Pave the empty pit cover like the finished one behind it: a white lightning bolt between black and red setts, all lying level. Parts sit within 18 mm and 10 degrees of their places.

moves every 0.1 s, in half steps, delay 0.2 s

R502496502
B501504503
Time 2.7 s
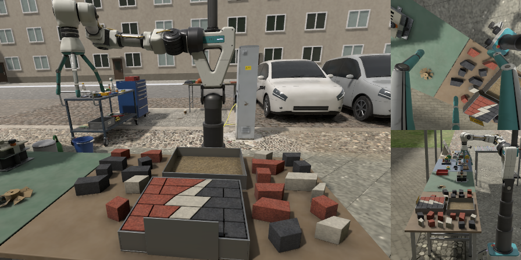C516 R381520465500600500599500489175t500404700i583548700m417548700e377458556

B502513512
B504527525
B505541537
B507552547
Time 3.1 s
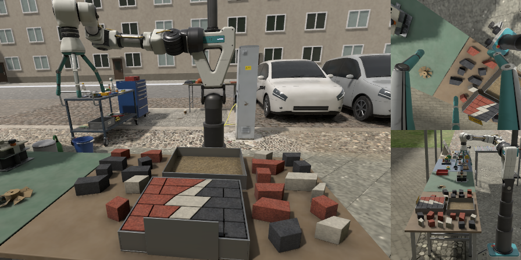C516 R384520461501600500600499491175t500404700i583548700m417548700e379458554

R522490498 B508560554
B508564559
B507564561
B507562559
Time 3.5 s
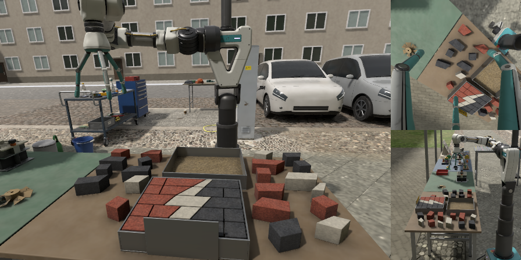C516 R428520435500600500600500508175t500404700i583548700m417548700e406458523

B507557554
B507549547
B505538538
B504527526
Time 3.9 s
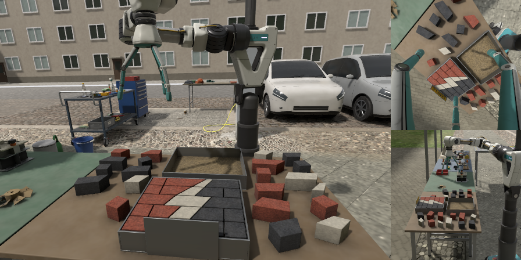C516 R467519418499600501598500522175t500404700i583548700m417548700e429458505

B502514513
hold
hold
hold
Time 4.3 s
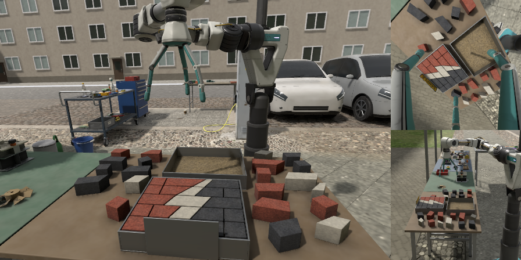C516 R485519412499600501596500528175t500404700i583548700m417548700e445457495

hold
hold
hold
hold
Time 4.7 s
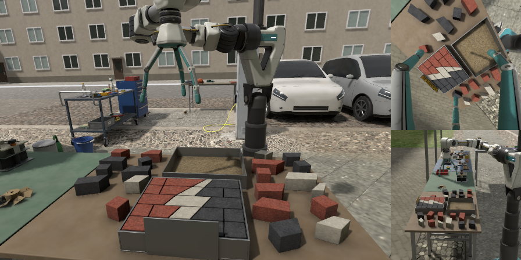C516 R482520411500600501596499528175t500404700i583548700m417548700e444457495

hold
hold
hold
hold
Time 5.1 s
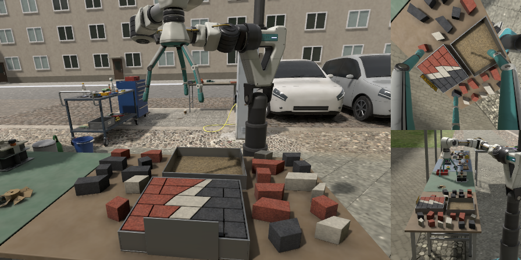C516 R484520412500600500596500528175t500404700i583548700m417548700e445458494

hold
R498498500498500500500
R495502494494498503500
R489506487490498505500
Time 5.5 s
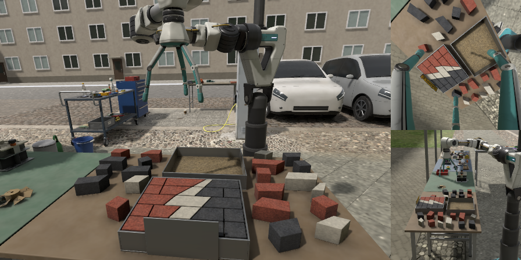C516 R484520412500600500596500528175t500404700i583548700m417548700e445458494

R482508479486496505500
R475510472483494508500
R469512467479490508500
R462516461475488512500
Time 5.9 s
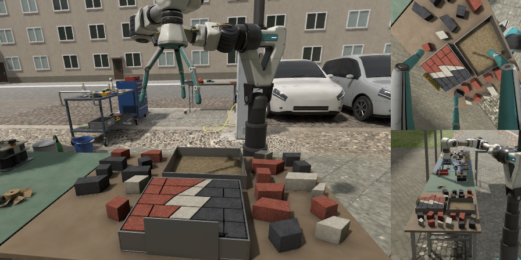C516 R481521408498600494595504530175t500404700i583548700m417548700e444456496

R456514458471484515500
R452512454467480517500
R447508450466474521500
R447504450464468523500
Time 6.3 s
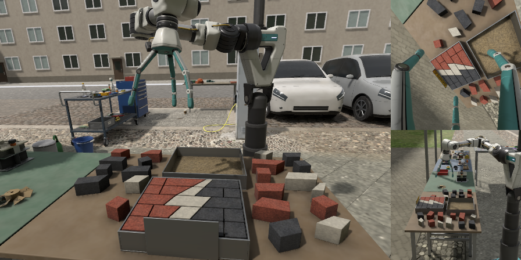C516 R473524400492598480592515536175t500404700i583548700m417548700e444453500

R450500452462460527500
R454496458462454529500e504446544
R465492465463446531500e506442548
R478490474465440533500e508440547
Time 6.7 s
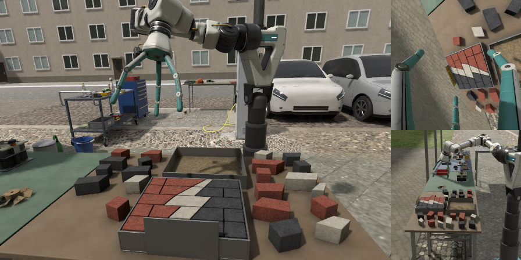C516 R464524390485590459580535548175t500404700i583548700m417548700e444447506

R492490481467434531500e510444545
R511492485468432527500e510452539
R526492482468432519500e507466534
R542488472465434509500e502488522
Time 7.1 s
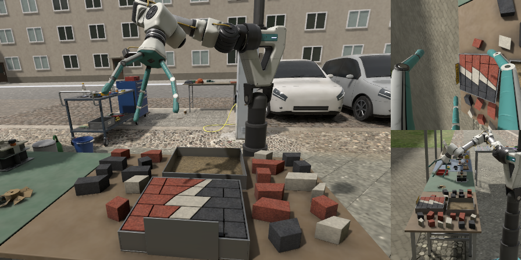C516 R462523385488578439553557562175t500404700i583548700m417548700e445437513

R557476461462436499500e495512512
R570456454457436492500e491530507
R585434458455430492500
R594420474456426498500e488542503
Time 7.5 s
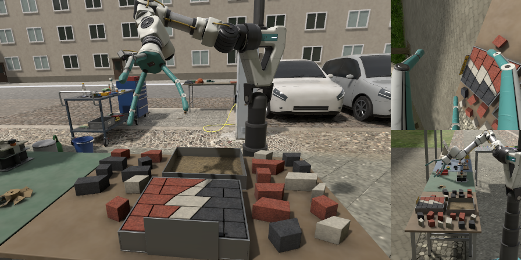C516 R470519378510564424529572564175t500404700i583548700m417548700e445437516

R598416497459422508500e487546509
R594426522463424517500e489546507
R584448543472426527500e489544511
R569474558481428532500e491540507
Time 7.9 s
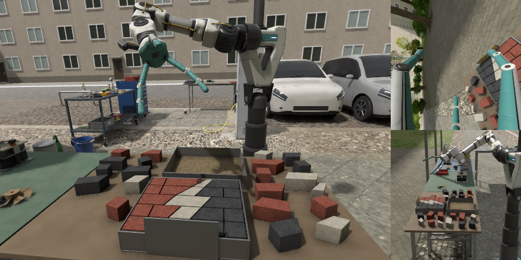C516 R487505374541546421503585552175t500404700i583548700m417548700e443442517

R550502570489432537500e492540503
R527532578498436542500e492540503
R503554584506444546500e492542505
R478572586514450549500e494540499
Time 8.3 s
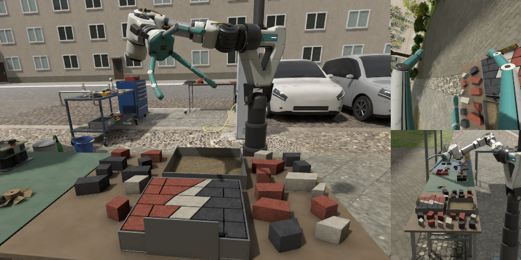C516 R497504385559550436469587539175t500404700i583548700m417548700e442448519

R455582584521458552500e494536501
R433588580525464554500e496528496
R415588578529472554500e497526492
R402584575531478553500e497524492
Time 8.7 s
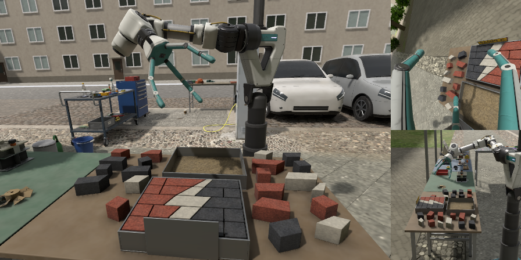C516 R492517399556570456439571534175t500404700i583548700m417548700e441453520

R392576572531486551500e497526494
R385568566530492550500e497526494
R385558562530496546500e497526494
R387546558530500544500e499522486
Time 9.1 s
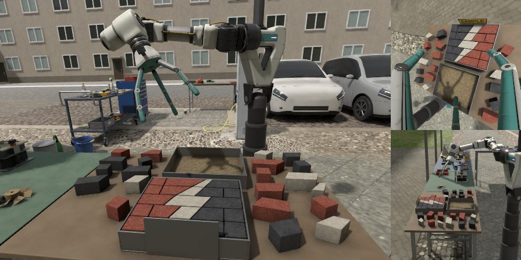C516 R474532412538589473419545537175t500404700i583548700m417548700e441457520

R392536556530502540500e499518488
R402528551527504536500e499516490
R412520546523506532500e499514492
R425512541519506528500e499510494
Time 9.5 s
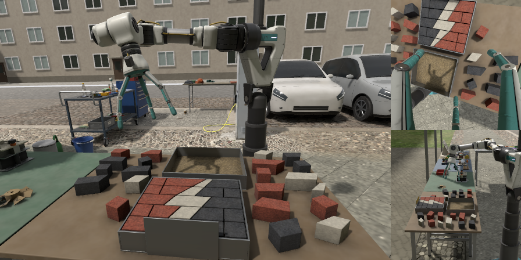C516 R455539422517598488412521542175t500404700i583548700m417548700e441460520

R437508534516506523500e499510494
R452504528514506519500e499510494
R466502519509504513500e499508492
R479500512e501502490
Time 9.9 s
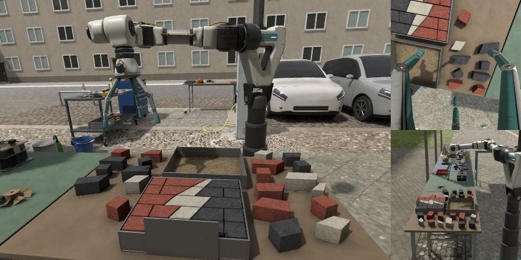C516 R443542428504600497411505546175t500404700i583548700m417548700e441461520

Re499500494
R498498504502500502500
hold
hold
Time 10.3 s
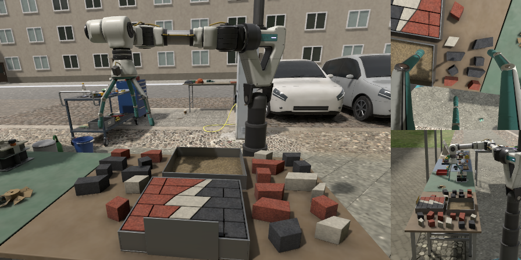C516 R440542429501600500412501547175t500404700i583548700m417548700e441462519

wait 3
R504496504
R506494503
hold
hold
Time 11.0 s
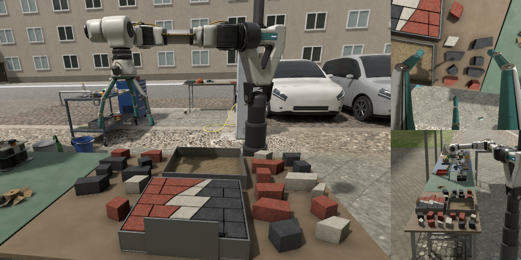C516 R440542429500600500412500547175t500404700i583548700m417548700e441462519

R504496504
hold
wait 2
R502500502500504502500t500504500i496498500m504498500
R502506502500510502500t500510500i491495500m509495500
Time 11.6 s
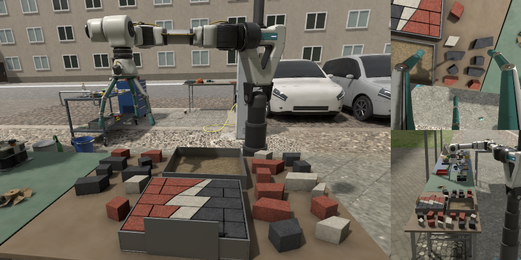C516 R440542430500600500412500547175t500404700i583548700m417548700e441461519

R504514502500518502500t500512500i490494500m510494500
R504522502500528500500t500511500i490494500m510494500
R504530502498536500500t500511500i490494500m510494500
R504536502498542500500t500511500i490495500m510495500
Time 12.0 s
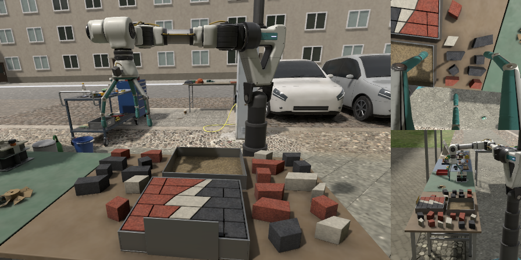C516 R440543430500600500415499552157t500415700i573542700m427542700e441461519

R504538502498546500500t500511500i490495500m510495500
R506540501500548500500t500511500i490494500m510494500
R506540501500548500500t500511500i491494500m509494500
R504540502500548500500t500511500i490494500m510494500e499510490
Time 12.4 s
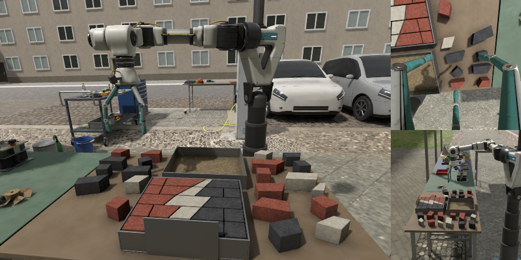C516 R441549430500600500429500570129t500429700i561536700m439536700e441461519

R504542504500548500500t500504500i500500499m500500499
R504540502498550500500t500508500i489494500m511494500
R506542501500550500500t500502500i498499500m502499500
R506540501500548500500t500504500i495497500m505497500
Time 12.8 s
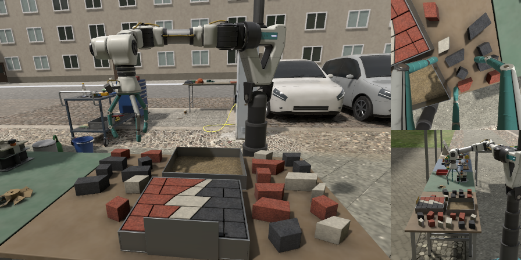C516 R441557430500600500453500588107t500441700i552530699m448530699e441462517

R506540501500548500500t500510499i489494499m511494499
R504540502500548500500t500521498i475486497m525486497
R504540502498548500500t500499500i502501500m498501500
R504540502498548500500
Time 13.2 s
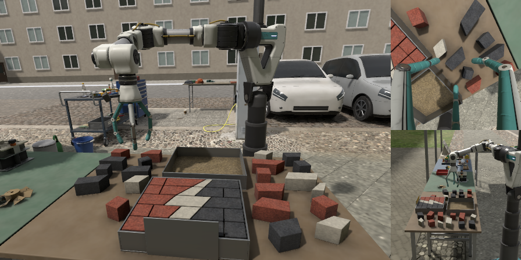C516 R442564430500600500478500597075t500454699i537522699m463522699e441462515

R504542504500548500500
R506540503500548500500i505503500m495503500e502510478
R506540501500548500500e502510478
R506540501500548500500e500512482
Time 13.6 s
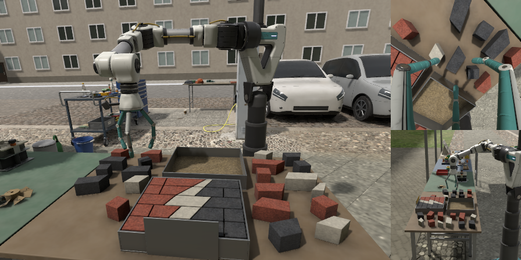C516 R442571430500600500504500600096t500445700i547527699m453527699e441462513

R504540502500548500500
R504540502498548500500
R504538502498546500500
R504534504500540500500
